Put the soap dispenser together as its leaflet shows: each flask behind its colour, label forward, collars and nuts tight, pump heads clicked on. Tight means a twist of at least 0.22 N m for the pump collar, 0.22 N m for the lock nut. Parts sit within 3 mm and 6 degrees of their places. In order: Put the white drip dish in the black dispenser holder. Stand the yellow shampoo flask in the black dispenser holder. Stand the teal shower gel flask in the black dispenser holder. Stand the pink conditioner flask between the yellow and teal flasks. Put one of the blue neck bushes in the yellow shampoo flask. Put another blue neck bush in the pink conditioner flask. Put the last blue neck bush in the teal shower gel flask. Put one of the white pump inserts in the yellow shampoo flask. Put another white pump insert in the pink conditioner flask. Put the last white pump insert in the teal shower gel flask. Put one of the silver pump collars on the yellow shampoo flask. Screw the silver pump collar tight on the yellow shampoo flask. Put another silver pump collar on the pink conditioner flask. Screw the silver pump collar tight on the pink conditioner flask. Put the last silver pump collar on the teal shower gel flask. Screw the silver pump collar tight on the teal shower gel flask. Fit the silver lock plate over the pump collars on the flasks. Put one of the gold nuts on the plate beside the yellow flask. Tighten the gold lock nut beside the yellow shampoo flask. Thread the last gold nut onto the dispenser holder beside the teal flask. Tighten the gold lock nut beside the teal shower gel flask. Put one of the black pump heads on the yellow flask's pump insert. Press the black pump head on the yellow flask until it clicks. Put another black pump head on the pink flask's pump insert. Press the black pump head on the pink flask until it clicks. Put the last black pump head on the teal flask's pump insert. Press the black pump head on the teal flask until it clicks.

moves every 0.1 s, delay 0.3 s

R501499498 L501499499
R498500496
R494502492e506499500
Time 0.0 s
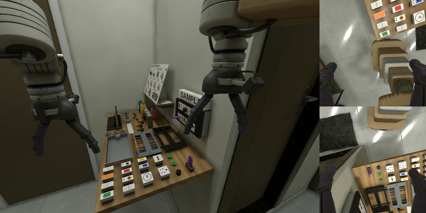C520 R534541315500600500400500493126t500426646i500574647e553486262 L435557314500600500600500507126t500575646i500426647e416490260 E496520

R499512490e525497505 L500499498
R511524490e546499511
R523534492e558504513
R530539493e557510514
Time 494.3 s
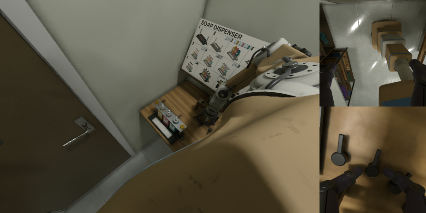C555 R573680339499600500417500556036t500474646i500526646e592557333 L403557254512598486577500564126t500575646i500426647e398484208 E460555

hold
Rt500504500i500496500
R500498499
Rt500504500i500496500
Rt500504500i500496500
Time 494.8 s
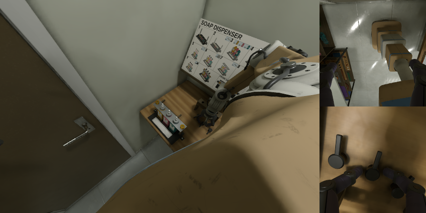C555 R573681339500600500417500556035t500474646i500525646e591558334 L403557254512598486577500564126t500575646i500426647e398484209 E460555

Rt500504500i500496500
Rt500504500i500496500
Rt500504500i500496500
Rt500504500i500496500
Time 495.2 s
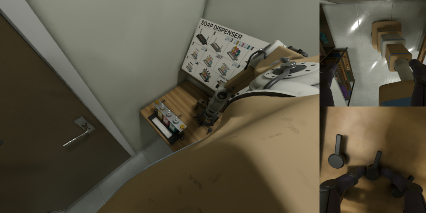C555 R573681339500600500417500556024t500480646i500520646e591557334 L403557254512598486577500564126t500575646i500426647e398484209 E460555

Rt500501500i500497499
Rt500507497i500488495
Rt500512495i500480492
Rt500514494i500479491
R500494499t500514494
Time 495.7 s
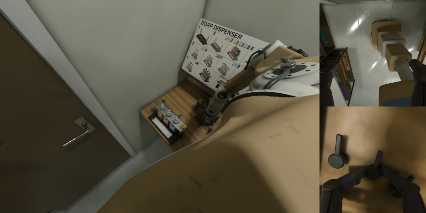C555 R573681339500600500417500556020t500482646i500518647e591557334 L403557254512598486577500564126t500575646i500426647e398484209 E460555

R500485499i500480492
R495476499
R487470498
R479465500
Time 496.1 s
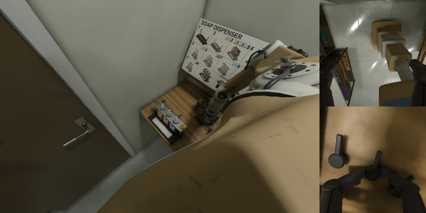C555 R573680339500600500417500556016t500483645i500516646e592557333 L403557254512598486577500564126t500575646i500426647e398484209 E460555

R472463501
R468462502
R465463503500501499500
R463464504
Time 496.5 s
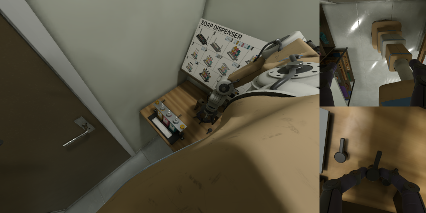C555 R568668339499600500417499556016t500484645i500516646e596550332 L403557254512598486577500564126t500575646i500426647e398484209 E460555

R460465504
R458468505
R457471506e466496521
R456473507
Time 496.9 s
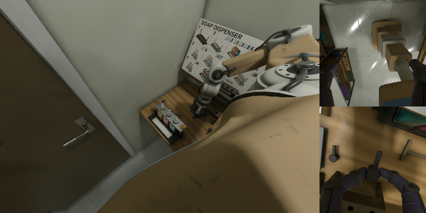C555 R553652341500600501417499556016t500484645i500516646e594547334 L403557254512598486577500564126t500575646i500426647e398484209 E460555

R455475508500501499500
R454479508
R452481509500501500500e453489515
R453487509e451483512
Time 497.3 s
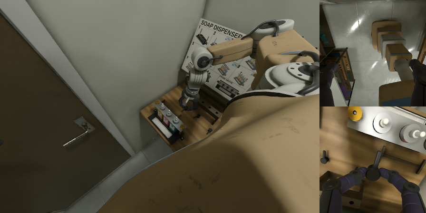C555 R533639345500600500417500556016t500484645i500516646e578545344 L403557254512598486577500564126t500575646i500426647e399484208 E460555

R455492510e452488508
R464499508e460496504
R477506506
R489508503
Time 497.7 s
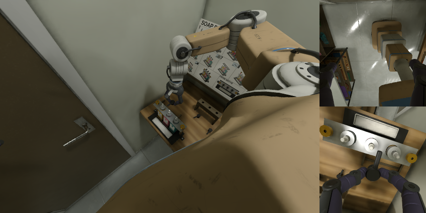C555 R512633349500600500418500558016t500484645i500516646e558540349 L403557254511598486577500564126t500575646i500426647e399484208 E460555

R497504500
hold
hold
hold
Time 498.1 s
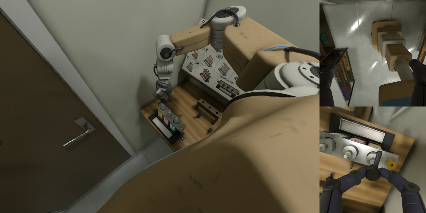C555 R504635352501600500418501558016t500484645i500516646e551541349 L403557254512598486577500564126t500575646i500426647e399484208 E460555

R500500498501501500500t500520491i500471486
R500502498500502500500t500521490i500469484
R500503497500502500500t500522490
R501504497500502501500i500469484
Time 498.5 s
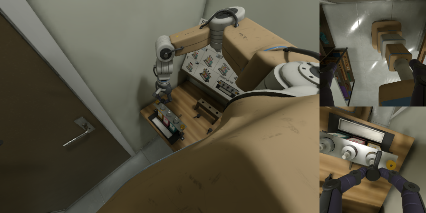C555 R503635352500600500418500558016t500484645i500516646e550541349 L403557254512598486577500564126t500575646i500426647e399484208 E460555

R501504497
R501503498500501500500
R500503498
R500504498
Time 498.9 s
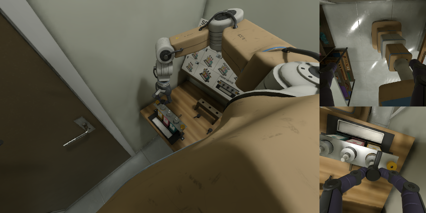C555 R503637352500600500420500560015t500484645i500516646e551542349 L403557254512598486577500564126t500575646i500426647e399484208 E460555

R500504499
R500504499
R501504498
hold
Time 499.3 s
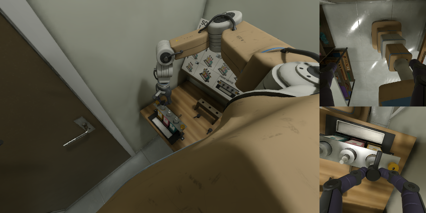C555 R503639351500600500421500561015t500484645i500516646e550543349 L403557254512598486577500564126t500575646i500426647e399484208 E460555

R500499499
R500498499
hold
hold
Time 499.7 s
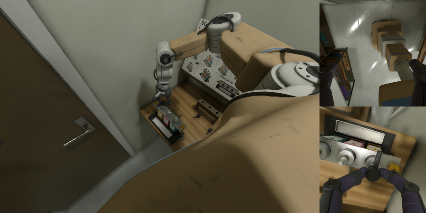C555 R503640352500600500421500561015t500485645i500516645e550544349 L403557254512598486577500564126t500575646i500426647e399484209 E460555

hold
hold
Rt500519491i500471486
Rt500509497i500486495
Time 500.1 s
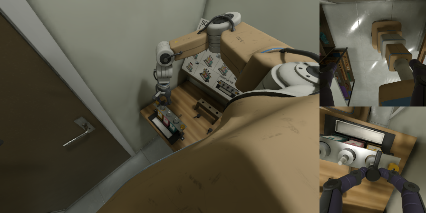C555 R503640351500600500421500561015t500484645i500516645e550544349 L403557254512598486577500564126t500575646i500426647e399484208 E460555

Rt500499500i500501500
Rt500497500i500502500
Rt500496500i500504500
Rt500494500i500505500
Rt500494500i500506500
Rt500496501i500504501
R501498498
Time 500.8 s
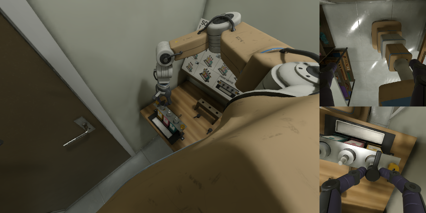C555 R503640351500600500421500561021t500481645i500518646e550544349 L403557254512598486577500564126t500575646i500426647e399484208 E460555

R501493498
R501487499
R501484499
R501483499
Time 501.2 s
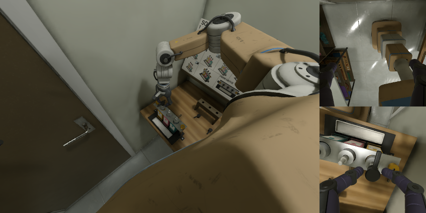C555 R503640351500600500420500561032t500475646i500524646e550544349 L403557254512598486577500564126t500575646i500426647e399484208 E460555

R501488500
R501494499
R500498499
hold
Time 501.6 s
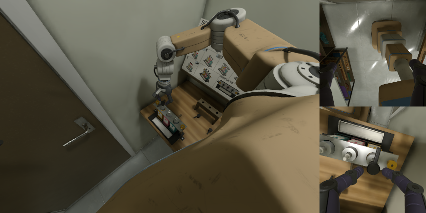C555 R504634352499600500420499561032t500475646i500524647e552540349 L403557254512598486577500564126t500575646i500426647e399484208 E460555

Rt500503500i500497500
Rt500506500i500495500
Ri500495500
Rt500506500i500495500
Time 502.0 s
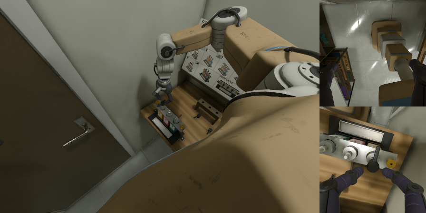C555 R504633352500600500420500561032t500475646i500524647e552540349 L403557254512598486577500564126t500575646i500426647e399484208 E460555

Rt500506500i500495500
Rt500506500i500495500
Rt500506500i500495500
Rt500506500i500495500
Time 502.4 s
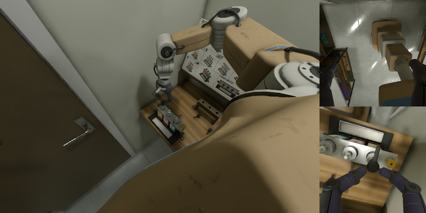C555 R504633352500600500420500561020t500482646i500518647e552540349 L403557254512598486577500564126t500575646i500426647e399484208 E460555

Rt500506500i500495500
Rt500506500i500495500
Rt500505500i500494500
R500500498i500494500
